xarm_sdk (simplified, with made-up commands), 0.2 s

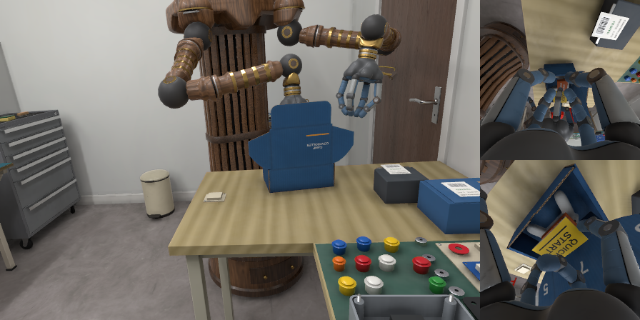R 616 -83 136, 21 -7 -98, 92 -33 22, 104, tips 0 -150 153, 58 0 182, 0 -26 113, -57 0 182. L 677 120 240, 0 -26 -97, 91 41 -11, 34, tips 0 27 179, 27 0 179, 0 -26 178, -26 0 179. Base. Camera 1510 -675 440, -88 36 -31, 40 91 -8
right.set_servo_cartesian([615.7, -83.1, 136.4, 167.2, -0.1, 70.2])
right.set_gripper_position(454)
right.move_thumb(0.0, -150.1, 153.3)
right.move_index(58.4, -0.2, 182.2)
right.move_middle(0.2, -26.1, 113.3)
right.move_ring(-57.3, 0.1, 182.5)
left.set_servo_cartesian([677.4, 120.1, 240.3, -173.6, 13.4, 115.6])
left.set_gripper_position(148)
left.move_thumb(0.0, 27.1, 178.9)
left.move_index(26.5, 0.0, 178.6)
left.move_middle(0.0, -26.5, 178.5)
left.move_ring(-26.1, 0.2, 178.5)
base.move(0.0, 0.0, 0.0)

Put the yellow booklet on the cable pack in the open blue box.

right.set_servo_cartesian([622.8, -86.9, 115.4, 167.2, 0.0, 70.2])
right.set_gripper_position(455)
right.move_thumb(0.0, -149.8, 153.4)
right.move_index(53.6, -0.2, 181.7)
right.move_middle(0.4, -26.1, 113.1)
right.move_ring(-51.4, 0.1, 181.5)
left.set_servo_cartesian([677.4, 120.0, 240.3, -173.7, 13.4, 115.6])
left.set_gripper_position(147)
left.move_thumb(0.0, 27.5, 178.7)
left.move_index(26.6, 0.0, 178.6)
left.move_middle(0.1, -26.6, 178.4)
left.move_ring(-26.5, 0.2, 178.7)
base.move(0.2, 0.0, 0.0)
